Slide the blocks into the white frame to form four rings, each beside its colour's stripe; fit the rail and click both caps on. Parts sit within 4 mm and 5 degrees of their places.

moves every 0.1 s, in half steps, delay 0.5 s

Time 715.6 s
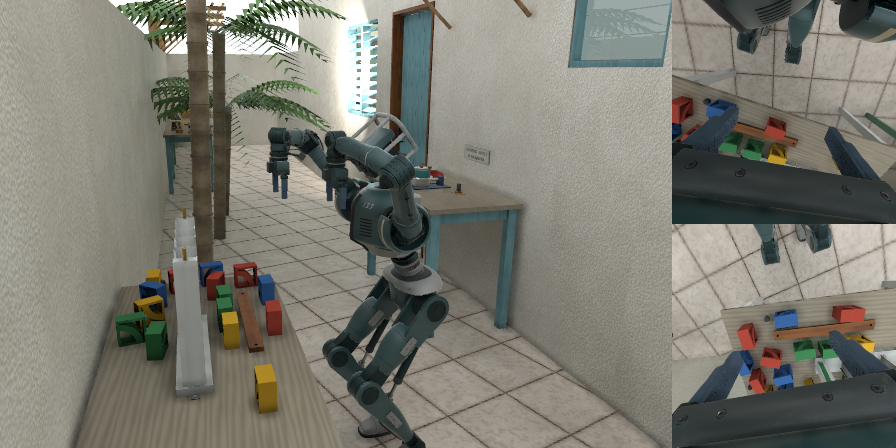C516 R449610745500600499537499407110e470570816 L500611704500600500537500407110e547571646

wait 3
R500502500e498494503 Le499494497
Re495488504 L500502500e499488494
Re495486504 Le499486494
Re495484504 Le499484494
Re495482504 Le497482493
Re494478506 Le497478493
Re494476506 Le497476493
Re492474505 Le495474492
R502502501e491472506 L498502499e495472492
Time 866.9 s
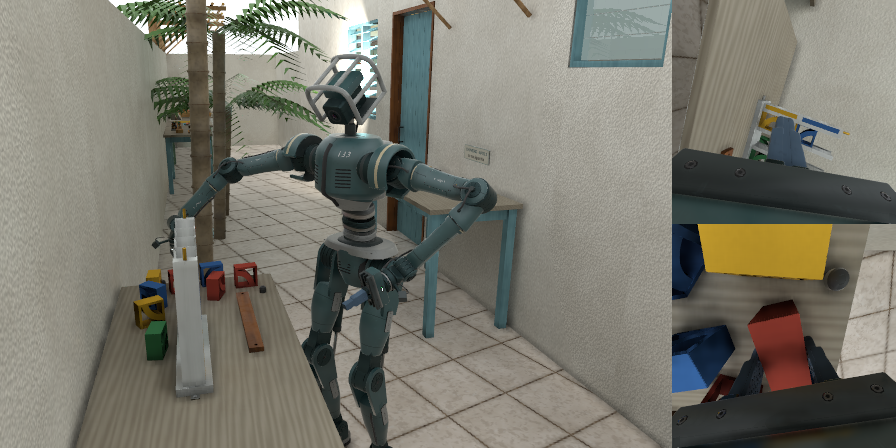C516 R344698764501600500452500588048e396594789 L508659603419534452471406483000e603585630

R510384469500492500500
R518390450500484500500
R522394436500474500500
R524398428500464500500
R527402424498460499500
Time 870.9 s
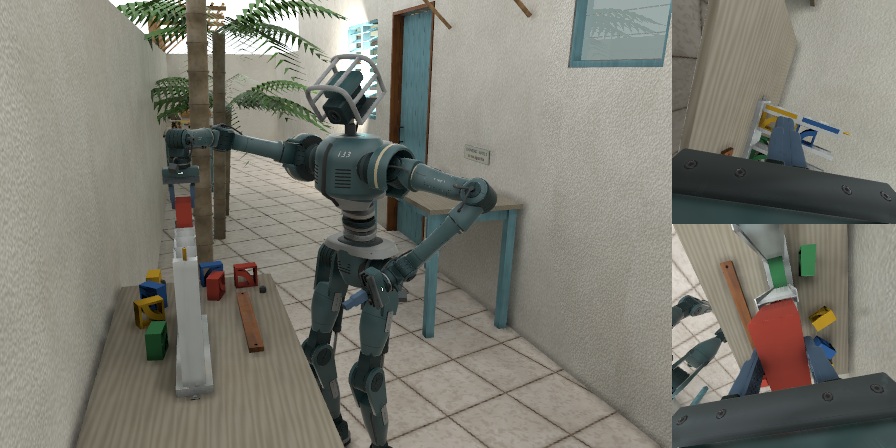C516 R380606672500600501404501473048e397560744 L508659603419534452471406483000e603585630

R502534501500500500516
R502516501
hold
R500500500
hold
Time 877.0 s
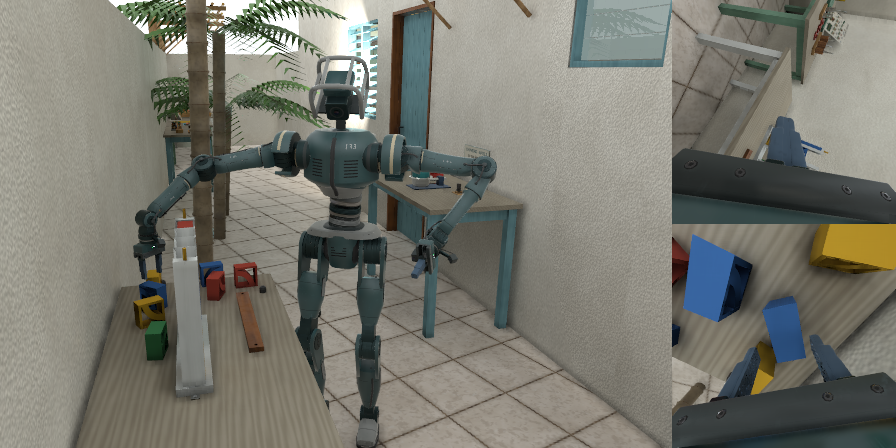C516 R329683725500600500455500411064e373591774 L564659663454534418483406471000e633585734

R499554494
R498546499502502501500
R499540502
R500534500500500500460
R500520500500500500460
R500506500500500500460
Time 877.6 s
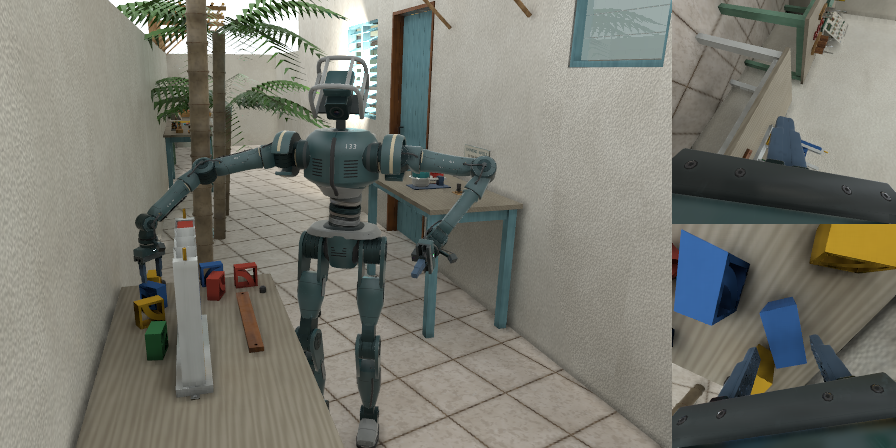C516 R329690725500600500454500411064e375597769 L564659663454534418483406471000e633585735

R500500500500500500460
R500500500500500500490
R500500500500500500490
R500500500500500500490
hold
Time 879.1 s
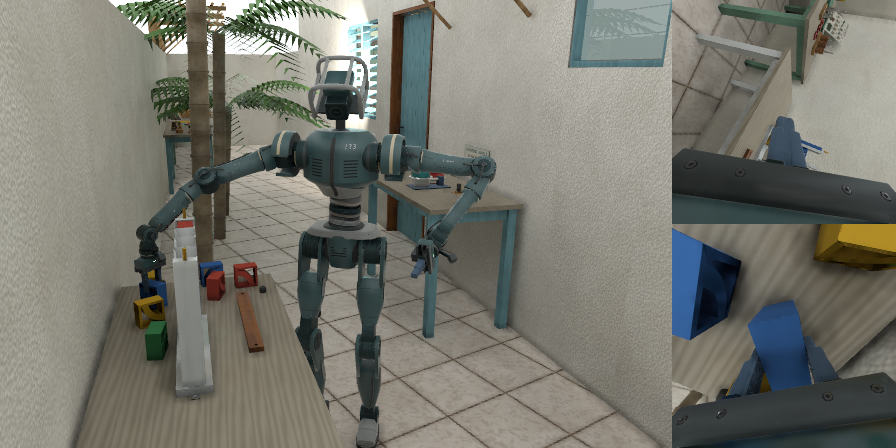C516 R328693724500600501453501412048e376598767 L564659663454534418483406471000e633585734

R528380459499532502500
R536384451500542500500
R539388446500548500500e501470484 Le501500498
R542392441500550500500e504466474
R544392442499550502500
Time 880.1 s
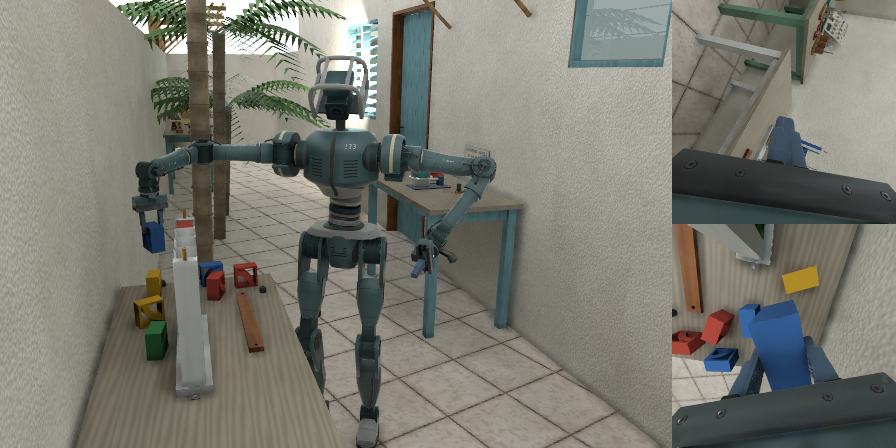C516 R342630708500600501416500445048e371574777 L564659663454534418483406471000e633585734

R542402446500536500500
R532420457500522500500
R521444471499510502500
R510472488
R504490498
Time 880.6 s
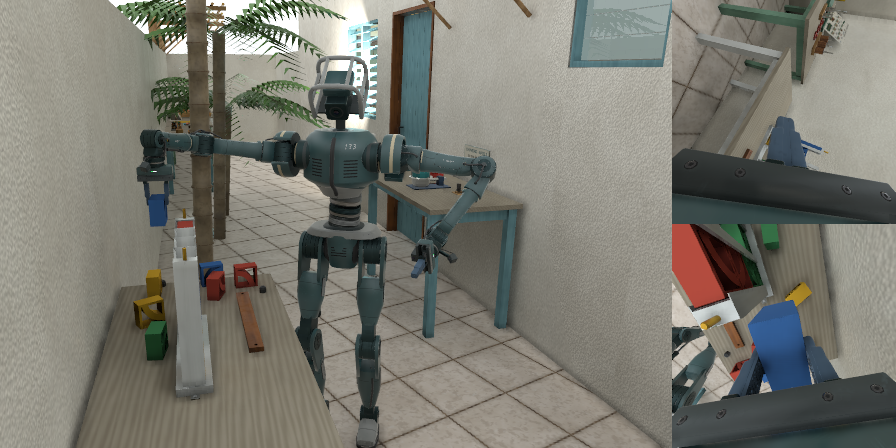C516 R354602692500600500401500488048e376564761 L564659663454534418483406471000e633585734

hold
hold
B504502503
B515508513
B528516525
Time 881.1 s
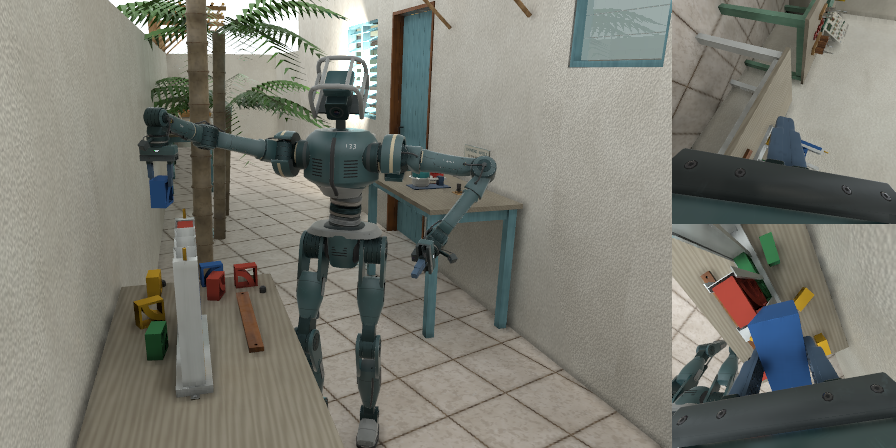C516 R359589685500600500400500499048e381558753 L564659663454534418483406471000e633585734

B538522533
B541524535
B536521531
B525515522
B512506511
B510501509
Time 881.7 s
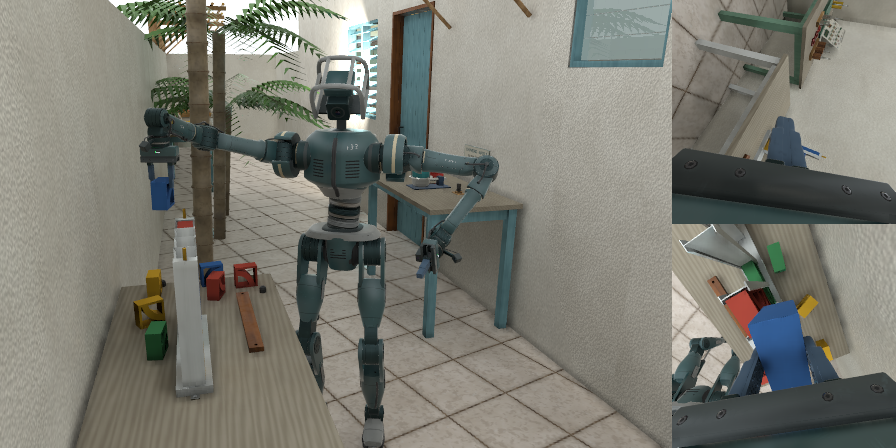C516 R367589669500600500400500494048e387558733 L572659658458534416484406470000e639585731

B522502518
R500498496 B537504530
B546506536
B546506535
B536505527
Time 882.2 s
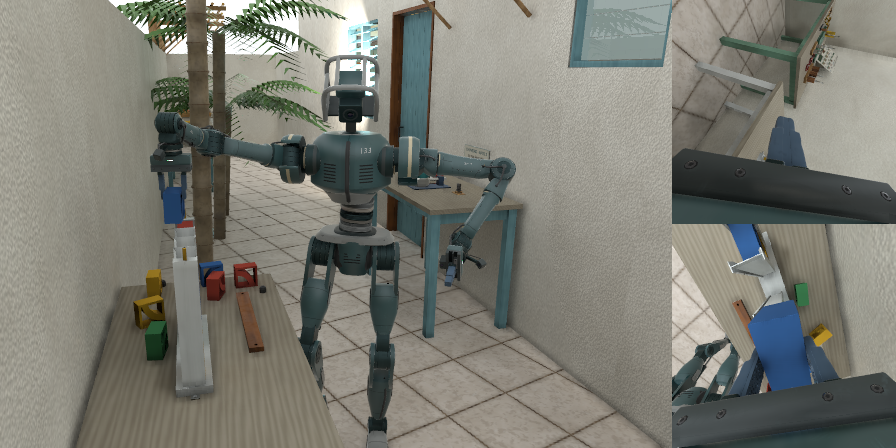C516 R383589640500600500401500485048e395558709 L588660647465534413487406468000e647585727

B519502515
hold
hold
hold
hold
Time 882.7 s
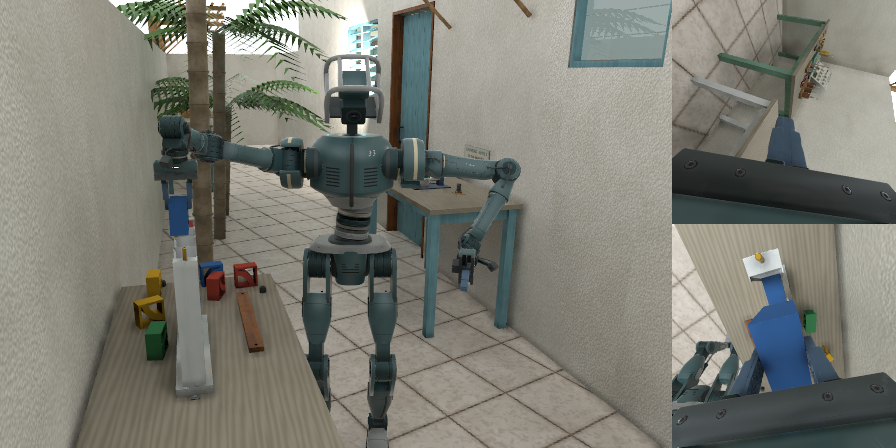C516 R398590604500600500404500474048e402558673 L601660635476534409491406467000e650585721

hold
hold
hold
hold
R500500500
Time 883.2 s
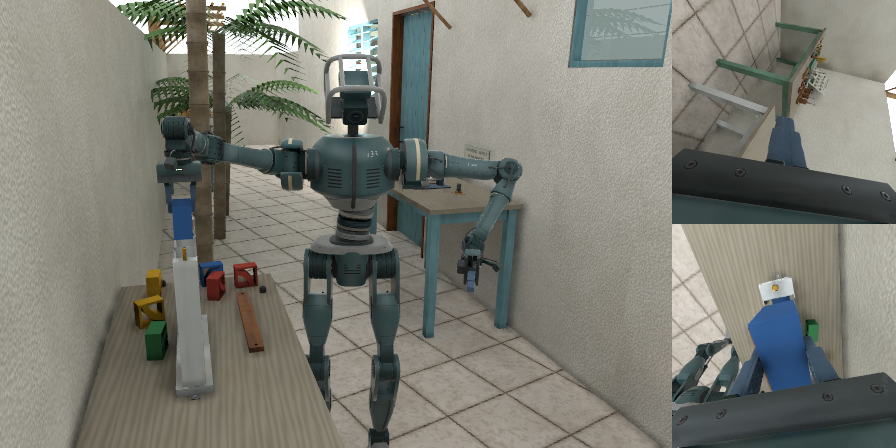C516 R400589601500600500404500472048e403558672 L603659634477534409491406467000e651585721

R499518502501502498500
R501538503
R501546503503502499500
R502542501503502499500
R502534501
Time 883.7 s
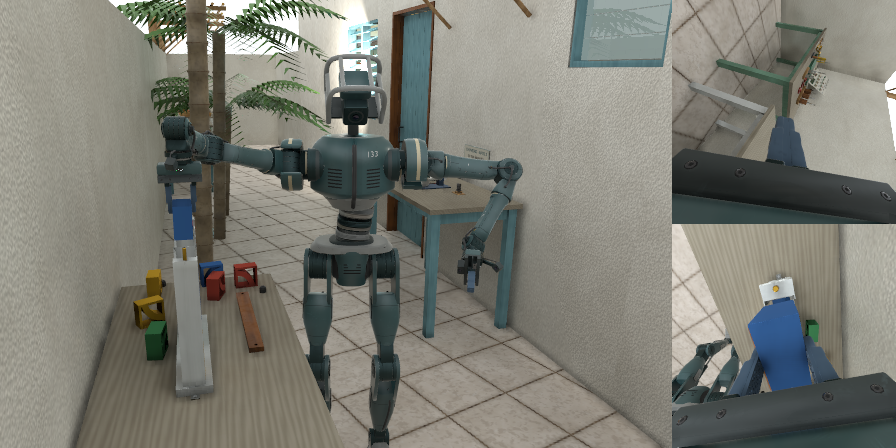C516 R400589600500600500404500472048e403558672 L603659634477534409492406467000e651585721

R499528502
R499528502
R502530501
R502542501
R502556501
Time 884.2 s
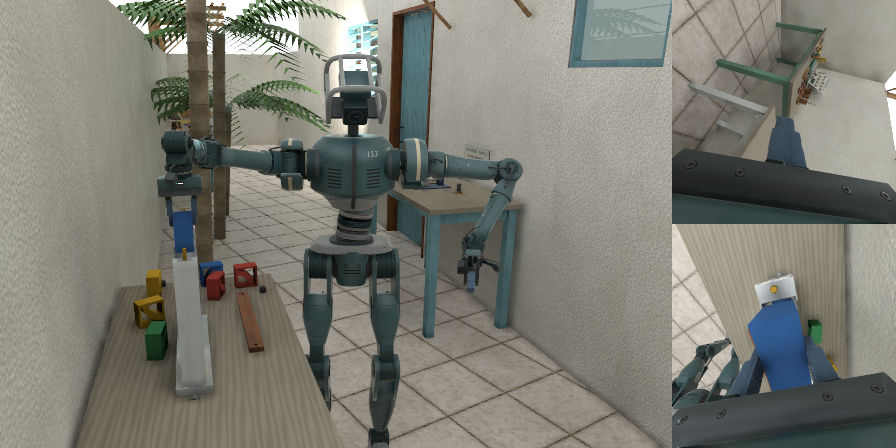C516 R400599601501600502403501474048e401563673 L603659634477534409491406467000e651585721

R501562503501500498500
R502558501
R502544501
R502532501500500500516
R502516501
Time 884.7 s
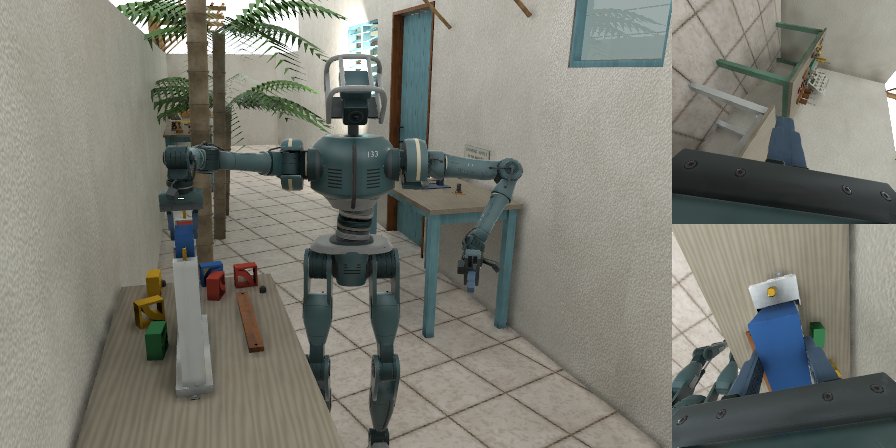C516 R400611601501600502403501474048e398568674 L603659634477534409492406467000e651585721

hold
hold
hold
hold
hold
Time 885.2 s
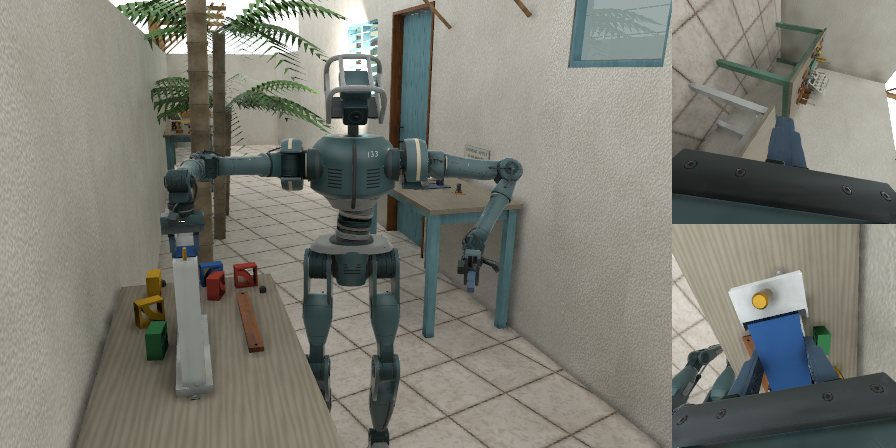C516 R400624601501600502403502474048e397573675 L603659634477534409491406467000e651585721

hold
hold
hold
hold
hold
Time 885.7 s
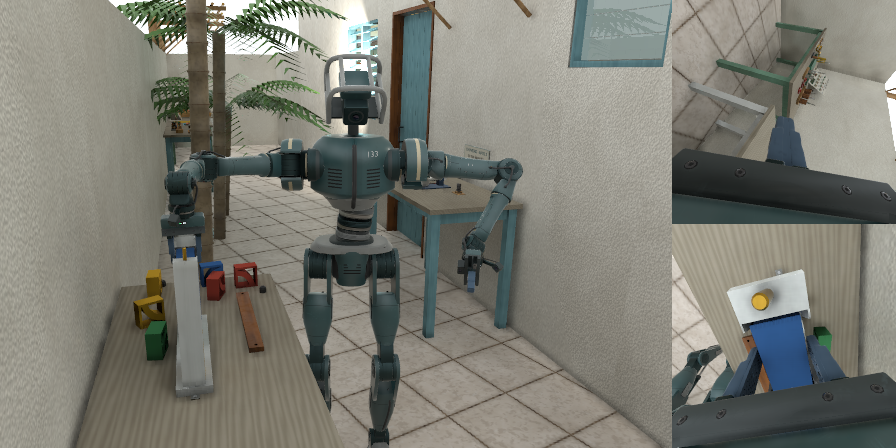C516 R400624601501600502403502474064e397573675 L603659634477534409492406467000e651585721

hold
R499502502
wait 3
R500474500
R498448499
R501436498
R500440500
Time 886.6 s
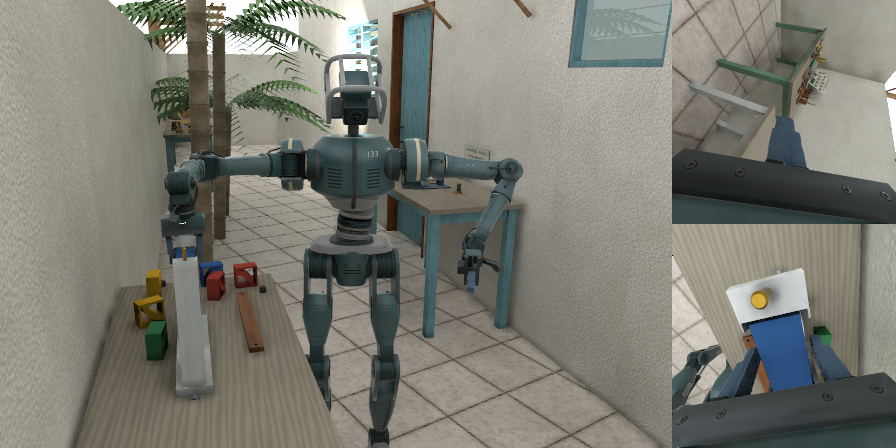C516 R400624601501600502403502474064e397573675 L603659634477534409492406467000e651585721

R500462500
R500488500
hold
hold
B500500499
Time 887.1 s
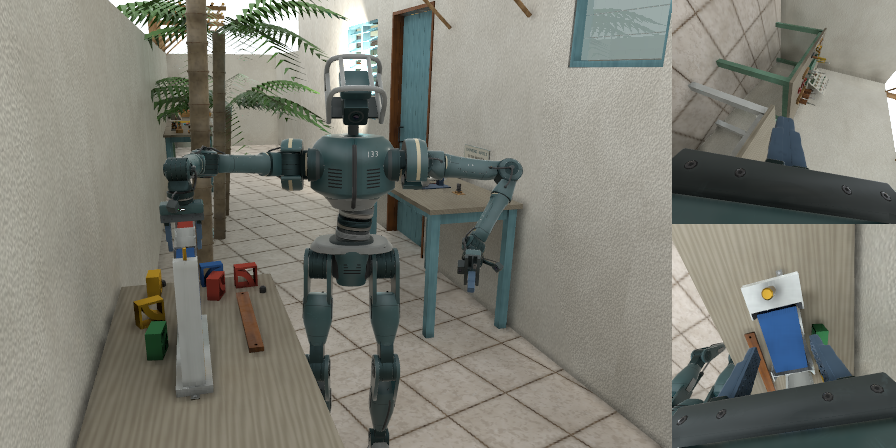C516 R400612601501600502403502474064e398568674 L603659634477534409492406467000e651585721

B499501490
B499503474
B499505456
B499507445
B498508440
B498507442
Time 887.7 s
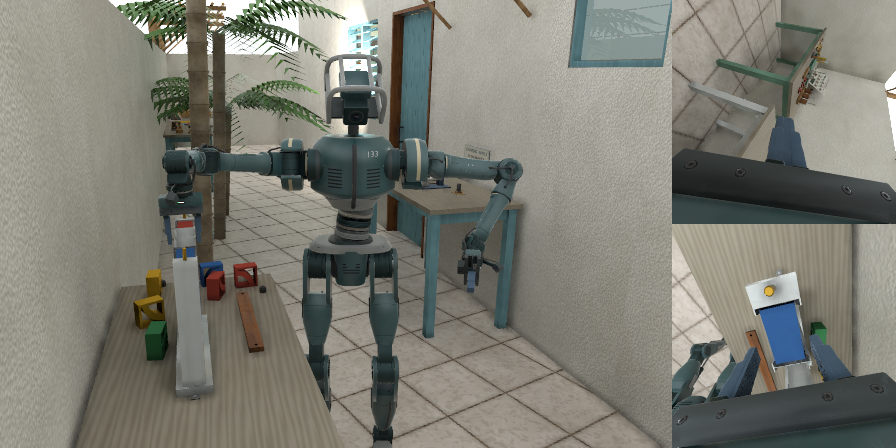C516 R398610602501600502403502475064e398568675 L602659633476534409491406467000e651585720

B499506451
B500504466
B500502484
hold
hold
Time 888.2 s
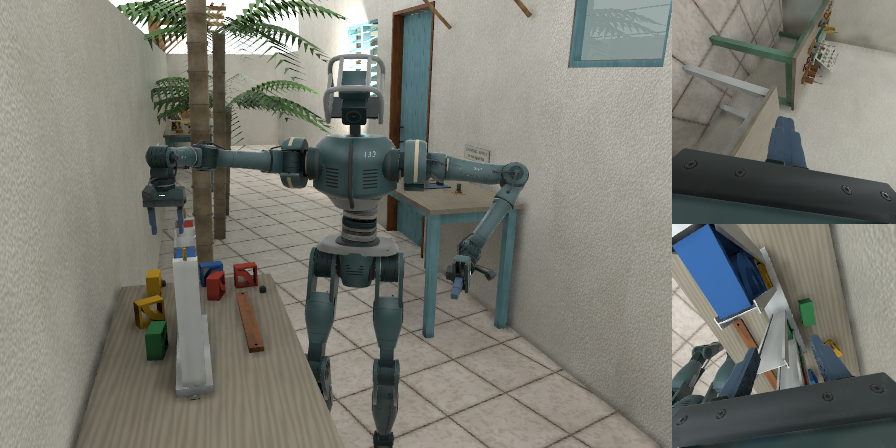C516 R378610629502600502400502495064e392568701 L583659619458534416485406470000e648585694

hold
hold
R482504524500502500500
R461510554500506500500
R442526577500518500500
